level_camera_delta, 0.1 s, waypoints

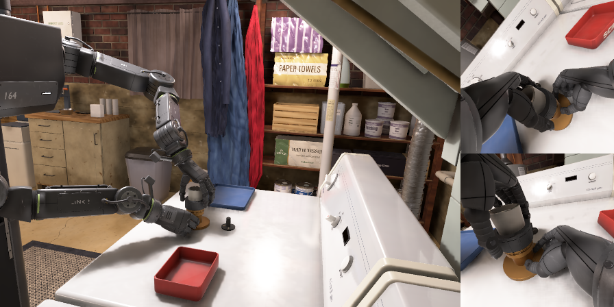R -99 410 837, 35 63 70, 90 -3 -43, 10, tips 18 23 103, 16 55 104, 5 36 61, -8 34 54, -18 33 49. L -91 351 860, -2 100 1, -91 -2 41, 66, tips 13 0 105, 18 -78 105, 3 -78 105, -11 -79 102, -23 -80 90. Base. Camera 424, 1 23 97, 100 -3 0

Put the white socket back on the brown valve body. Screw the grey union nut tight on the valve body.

R500516500498500503508t495495501i497506502m500500500r500500499l500500500 L503500500500452498492t500496500i500505500m500505500r500504500l500504502 B500500500
